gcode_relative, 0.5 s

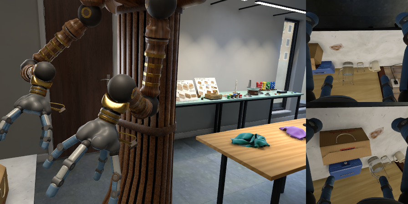R 537 -46 237, 42 16 -89, 82 35 45, 183, tips 0 -102 179, 102 0 179, 0 102 179, -101 0 179. L 535 325 220, 45 -12 -88, -31 91 -28, 195, tips 0 110 179, 110 0 179, 0 -110 179, -110 0 179. Base. Camera 824 806 557, -77 -61 -20, -63 78 3

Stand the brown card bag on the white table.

M2
